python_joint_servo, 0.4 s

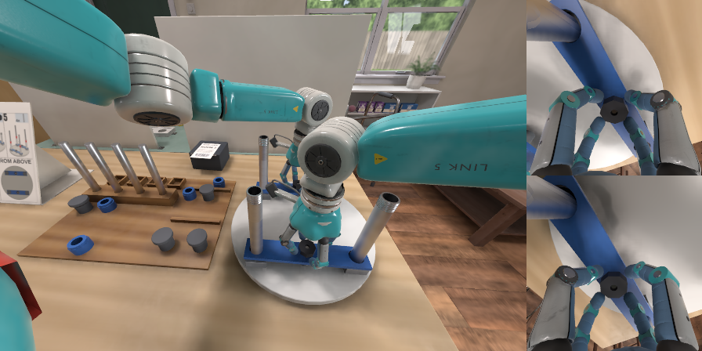R joints 73 0 -92 67 -106 70 -46, 365 77 856, 0 0 -100, 67 -74 0, 40, tips 0 -27 123, 26 0 123, 0 27 123, -26 0 123. L joints 55 20 -52 54 -125 82 81, 542 171 856, 0 0 -100, 72 69 0, 39, tips 0 26 123, 26 0 123, 0 -26 123, -26 0 123. Torso joints 564. Base. Head 32 36. Camera 151 46 1174, 69 43 -59, 53 -85 0
right.servo_j([1.271, -0.008, -1.600, 1.177, -1.842, 1.225, -0.808])
right.gripper.move(0.040)
right.move_thumb(0.000, -0.027, 0.123)
right.move_index(0.026, 0.000, 0.123)
right.move_middle(0.000, 0.027, 0.123)
right.move_ring(-0.026, 0.000, 0.123)
left.servo_j([0.952, 0.349, -0.915, 0.943, -2.180, 1.433, 1.412])
left.gripper.move(0.039)
left.move_thumb(0.000, 0.026, 0.123)
left.move_index(0.026, 0.000, 0.123)
left.move_middle(0.000, -0.026, 0.123)
left.move_ring(-0.026, 0.000, 0.123)
torso.move(0.564)
base.move(0.000, 0.000, 0.000)
head.move(0.558, 0.629)

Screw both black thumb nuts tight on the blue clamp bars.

right.servo_j([1.269, -0.009, -1.599, 1.177, -1.844, 1.226, -0.793])
right.gripper.move(0.029)
right.move_thumb(0.000, -0.022, 0.123)
right.move_index(0.022, 0.000, 0.123)
right.move_middle(0.000, 0.021, 0.123)
right.move_ring(-0.021, 0.000, 0.123)
left.servo_j([0.954, 0.347, -0.919, 0.939, -2.177, 1.430, 1.392])
left.gripper.move(0.031)
left.move_thumb(0.000, 0.022, 0.123)
left.move_index(0.022, 0.000, 0.123)
left.move_middle(0.000, -0.022, 0.123)
left.move_ring(-0.023, 0.000, 0.123)
